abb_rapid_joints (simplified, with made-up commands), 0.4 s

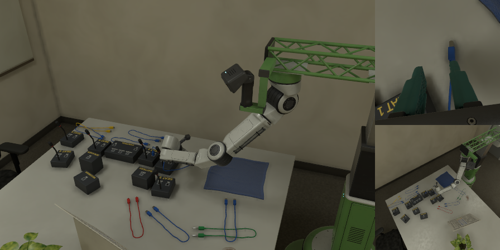R joints -44 48 81 56 -91 -73 -70, 845 -76 90, -8 -63 -77, -93 32 -17, 34. Torso joints 528. Base. Camera 149 1478 1314, 34 -79 -51, -92 -38 -3
MoveAbsJ [-43.7,48.0,80.8,56.1,-91.2,-73.0,-70.0], v10, fine, tool0;
g_MoveTo 34.0;
Set_torso [528.0];
Set_base [0.0,0.0,0.0];

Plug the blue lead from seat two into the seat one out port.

MoveAbsJ [-41.8,44.5,78.7,48.0,-95.8,-76.9,-71.8], v100, fine, tool0;
